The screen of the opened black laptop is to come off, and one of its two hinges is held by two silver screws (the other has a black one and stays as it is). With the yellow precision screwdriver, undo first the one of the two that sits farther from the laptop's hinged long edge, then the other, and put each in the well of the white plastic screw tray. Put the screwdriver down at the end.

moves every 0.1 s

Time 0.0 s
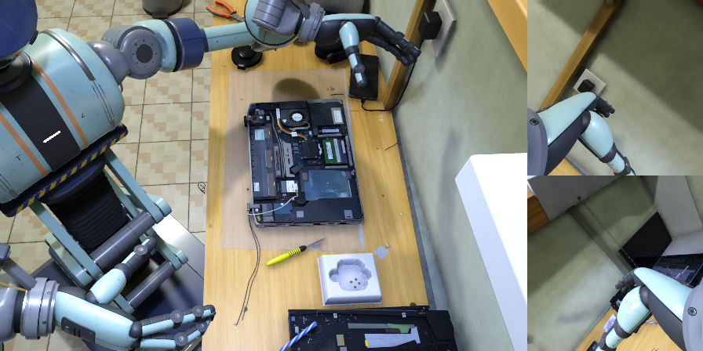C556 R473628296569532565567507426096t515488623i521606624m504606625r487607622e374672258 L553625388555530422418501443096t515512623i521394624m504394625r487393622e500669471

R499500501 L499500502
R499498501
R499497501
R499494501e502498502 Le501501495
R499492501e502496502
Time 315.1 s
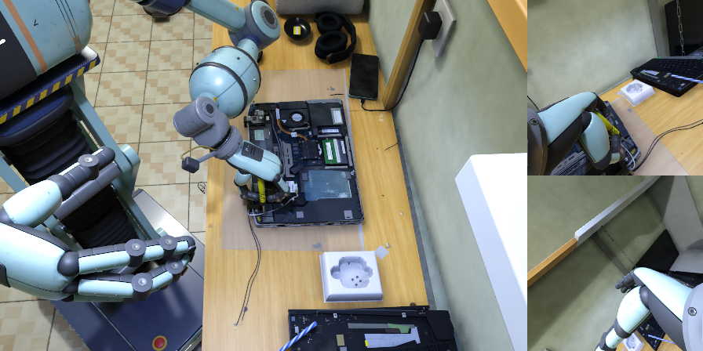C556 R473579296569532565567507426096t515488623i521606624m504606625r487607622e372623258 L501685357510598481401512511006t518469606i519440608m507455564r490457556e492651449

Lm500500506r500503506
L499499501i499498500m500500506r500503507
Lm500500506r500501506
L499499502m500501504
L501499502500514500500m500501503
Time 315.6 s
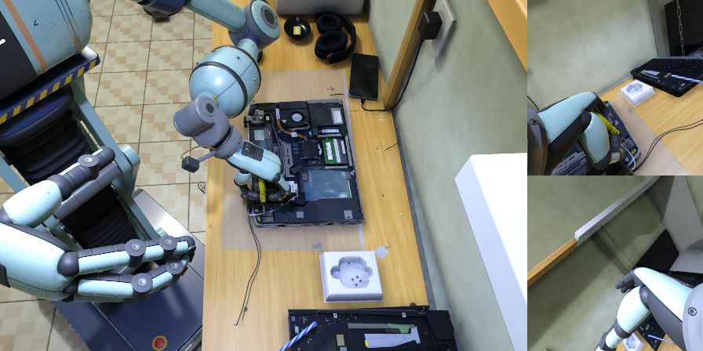C556 R473579296569532565567507426096t515488623i521606624m504606625r487607622e372623258 L501685357509598481402512514006t518468606i518438608m507456573r490460565e492651450

L503499501500532500500
L504500501500541500500m499500501e510460538
L504500501500543500500e509459531
L503499500499541501500e510462518
L503499499499536501500m500500501r500500501
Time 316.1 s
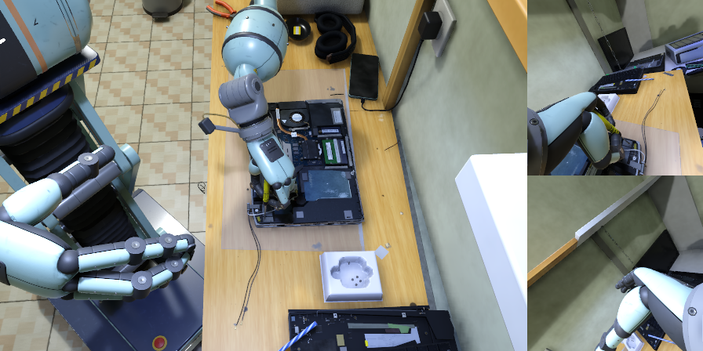C556 R473579296569532565567507426096t515488623i521606624m504606625r487607622e372623258 L503685356494598481437511577006t518468606i518438608m506457573r490460565e497630468

L503499498499533500500
L503498498499530500500
L502498499499526501500
L501499499500524501500
L500499499500524500500
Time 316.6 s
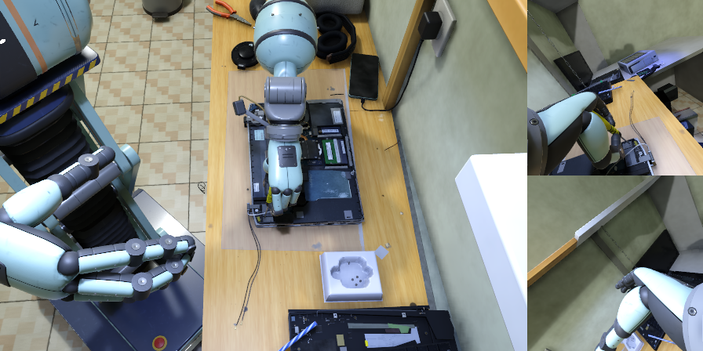C556 R473579296569532565567507426096t515488623i521606624m504606625r487607622e372623258 L504685355484598486484511598006t518468606i518438608m506457574r490460566e502620467

L499498498499526500500
L498499497499527500500
L498499497500527500500
L498498497500532500500e508526464
L498498496500540500500
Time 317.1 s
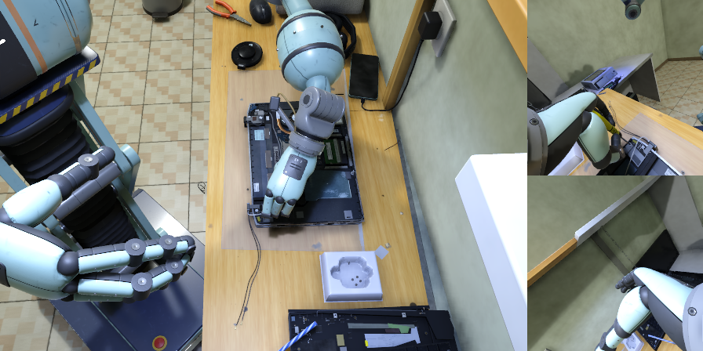C556 R473579296569532565567507426096t515488623i521606624m504606625r487607622e372623258 L504685353479598496539512591006t518468606i518438608m506457574r490460566e505625458

L497499497499534500500
L498498498499517500500
hold
hold
hold
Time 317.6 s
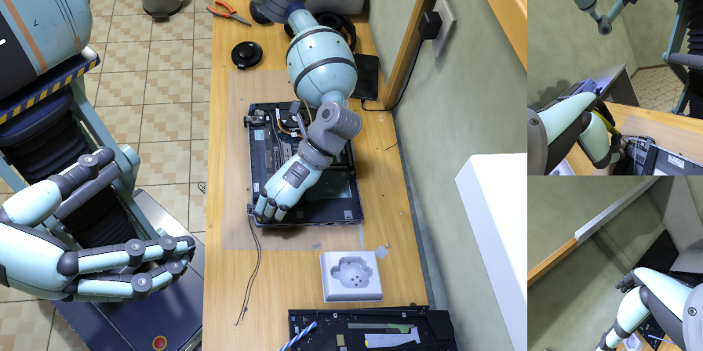C556 R473579296569532565567507426096t515488623i521606624m504606625r487607622e372623258 L504684353478598500559513580006t518468606i518438608m506457574r490460566e507629449

hold
hold
hold
L499500501
L499501502
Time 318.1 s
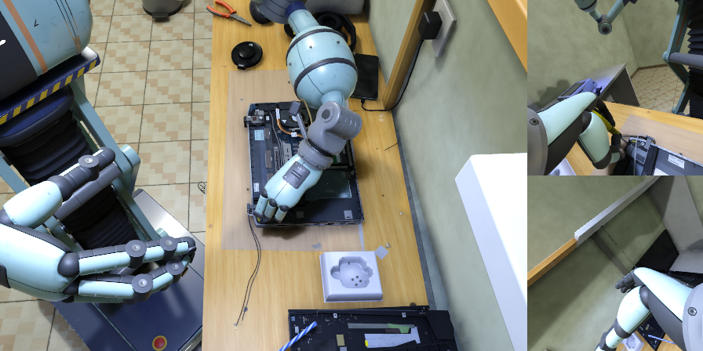C556 R473579296569532565567507426096t515488623i521606624m504606625r487607622e372623258 L504685353479598501559512580006t518468606i518438608m506457574r490460566e507629449

L499502502
Lt500496500i501504500
Lt500495500i501505500
Li501505500
Lt500502500i500505500
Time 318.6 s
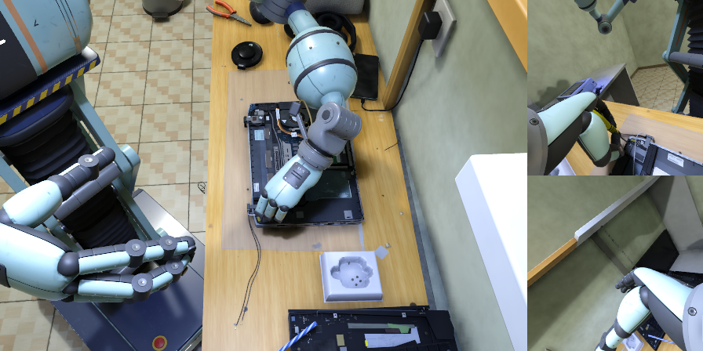C556 R473579296569532565567507426096t515488623i521606624m504606625r487607622e372623258 L504685353479598501559512580001t518466607i519442608m506457574r490460566e507629449

Li500505500
L498500501t500501499i500501499
Lt500496498i500501498m500500499r500500499
L499501501t501493497i501503497m500500497r500500497
L499502501t501493497
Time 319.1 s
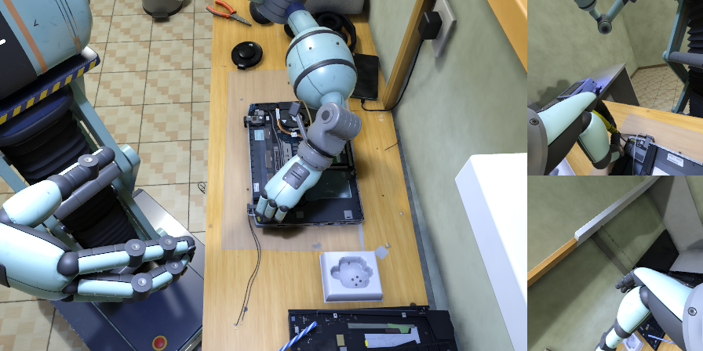C556 R473579296569532565567507426096t515488623i521606624m504606625r487607622e372623258 L504686353479598501559512580000t518466606i519444607m506457572r490460565e507629449

Li501505498m500500497r500500497
Lm500500497r500500497
Lm500500497r500500497
L496501501500500496500m500500497r500500497
L492501501500500490500
L490501501500499487500m500500497r500499497
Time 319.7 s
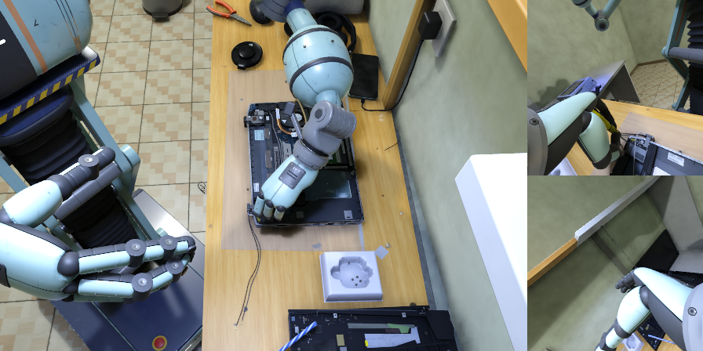C556 R473579296569532565567507426096t515488623i521606624m504606625r487607622e372623258 L503685353486599501560508580000t518466606i519444607m506457568r490460560e507628450

L489501502500499486500
L492502501501489490500m500500497r500499498
L497502501501473495500
L500501502500463499500m500499498r500499499
L501502502500460500500
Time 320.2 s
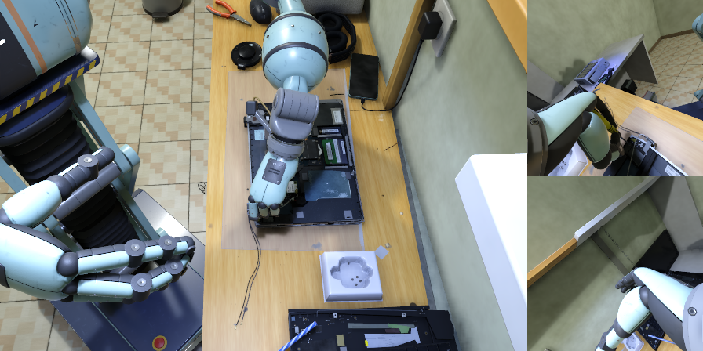C556 R473579296569532565567507426096t515488623i521606624m504606625r487607622e372623258 L501685353501600501530499595000t518466606i519444607m506456564r490459557e505625457

L501502502500460500500
L501501502500460500500t500495498i501506497m500499499r500499499
L501501502500459500500
L500502502499459499500
L500502502500459499500
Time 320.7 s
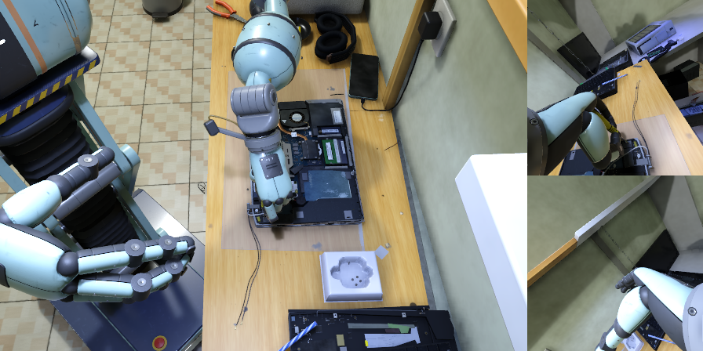C556 R473579296569532565567507426096t515488623i521606624m504606625r487607622e372623258 L502685353500600500457499590001t518466606i519444607m506455563r490457556e502631459

L501501503500459500500
L501501503500459500500
L500502503500460499500
L500502503500460499500
L500501503500461499500
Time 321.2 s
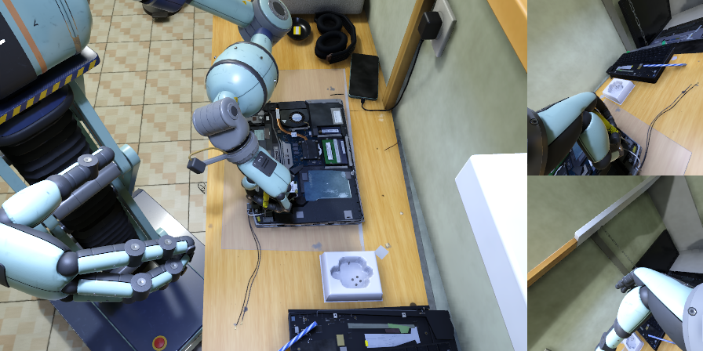C556 R473579296569532565567507426096t515488623i521606624m504606625r487607622e372623258 L503685354499600499406499535001t518466606i519444607m506455563r490457556e498647445

L498501505497473498500
L496502507492489495500
L495502510488497493500
L495502510488499493500i501505497
L496502507492500495500t500498499i500502499
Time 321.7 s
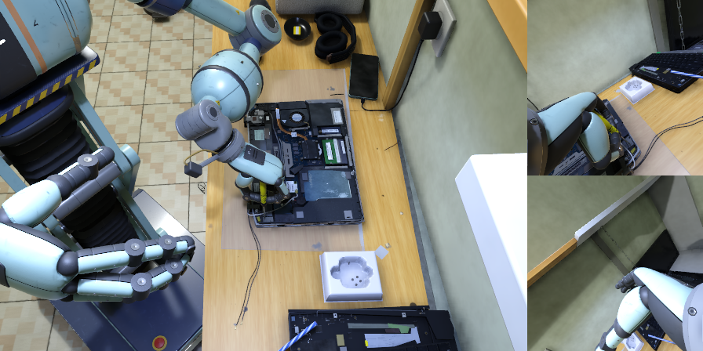C556 R473579296569532565567507426096t515488623i521606624m504606625r487607622e372623258 L501685356508598484401510511001t518466606i519444607m506455563r490457556e493652448

Lt500501500i500499500
hold
Lt500501500i500499500
Lt500501500i500499500
Lt500503500i500497500
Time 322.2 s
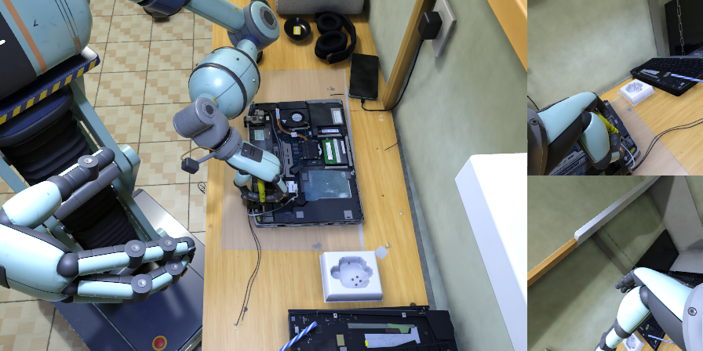C556 R473579296569532565567507426096t515488623i521606624m504606625r487607622e372623258 L501685357510598481401512511003t518467606i519443608m506455563r490457556e492652450

Lt500504501
Lt500503500
L499498501t500501500
L499497501t500498500
Lt500498500
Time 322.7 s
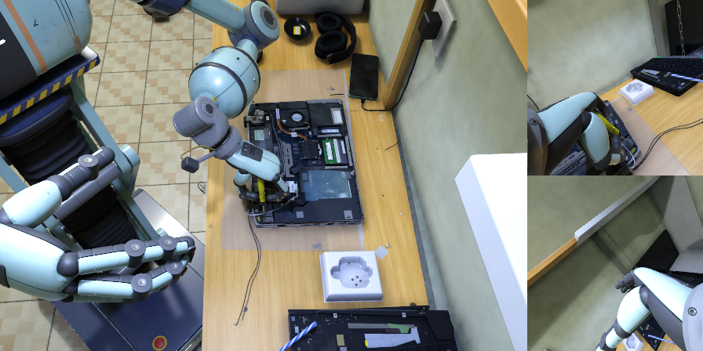C556 R473579296569532565567507426096t515488623i521606624m504606625r487607622e372623258 L501685357509598482401512511007t518470606i519440608m506455563r490457556e492652450

Lt500498500i499498500m500501503r500501503
Lm500501506r500501505
Lr500503506
L499499501m500500506r500502506
L500498501m500500502r500501505
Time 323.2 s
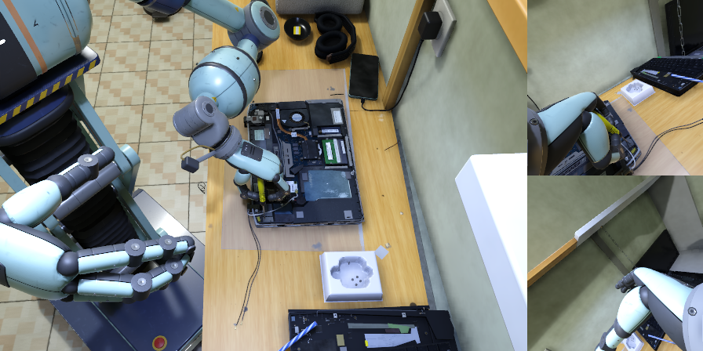C556 R473579296569532565567507426096t515488623i521606624m504606625r487607622e372623258 L501685357510598482401512511006t518468606i518438608m506456569r490460562e492652450

Lm500500502
L502499500500514500500m500500502r500500502
L504499500500532500500
L504499501500541500500m500500502e510460538
L504499501499544500500m500500502e508459532
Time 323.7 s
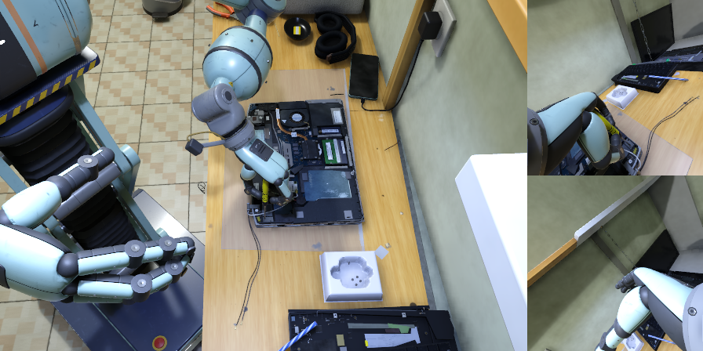C556 R473579296569532565567507426096t515488623i521606624m504606625r487607622e372623258 L503684356502598480413511548006t518468606i518438608m506456572r490460566e495640462

L503500500499541501500m500500502
L503499499499536501500
L503499498499533500500
L503498498499530500500
L502498499499527500500
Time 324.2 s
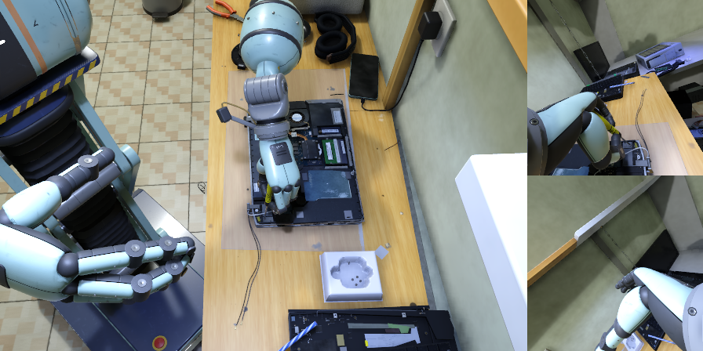C556 R473579296569532565567507426096t515488623i521606624m504606625r487607622e372623258 L504685355488598483463511592006t518468606i518438608m506456574r490460566e500623469

L501498499499525500500
L500499498500525500500
L499499497500526501500
L498499497500527501500
L498498497499527500500
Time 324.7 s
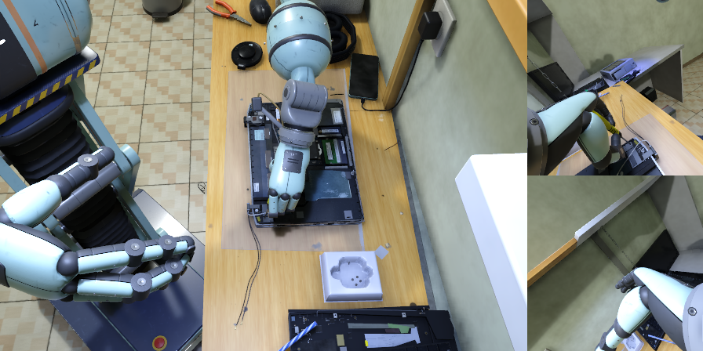C556 R473579296569532565567507426096t515488623i521606624m504606625r487607622e372623258 L505685354481598491510511599006t518468606i518438608m506456574r490460566e504622463

L498498497499532500500e508525464
L498498497500540500500
L497499497500533500500
L498498498499515500500
hold
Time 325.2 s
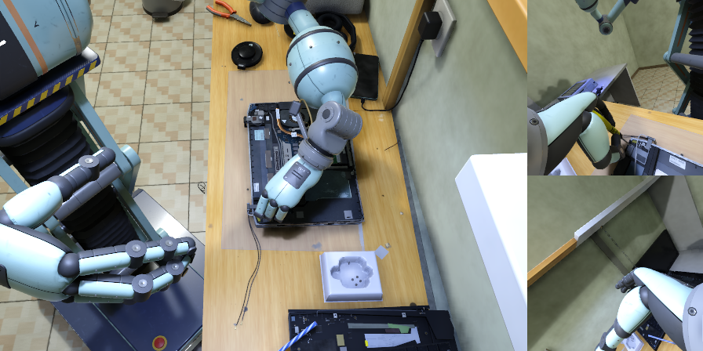C556 R473579295569532565567507426096t515488623i521606624m504606625r487607622e373623258 L504684352478598500559513580006t518468606i518438608m506456574r490460566e507629449

hold
hold
hold
hold
L500500501
